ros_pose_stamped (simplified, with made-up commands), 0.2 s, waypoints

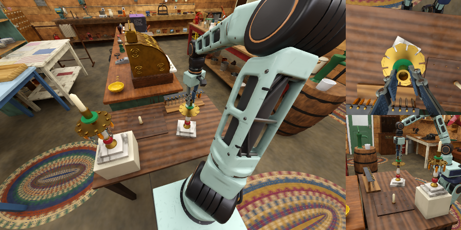R 473 -127 1074, -1 0 -100, -36 93 0, 27. Base. Camera -3 114 1523, 65 -18 -74, -27 -96 0
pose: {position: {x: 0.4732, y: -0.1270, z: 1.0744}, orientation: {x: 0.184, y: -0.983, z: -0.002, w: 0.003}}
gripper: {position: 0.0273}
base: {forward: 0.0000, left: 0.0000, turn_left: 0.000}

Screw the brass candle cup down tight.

pose: {position: {x: 0.4732, y: -0.1263, z: 1.0745}, orientation: {x: 0.156, y: -0.988, z: -0.003, w: 0.003}}
gripper: {position: 0.0182}
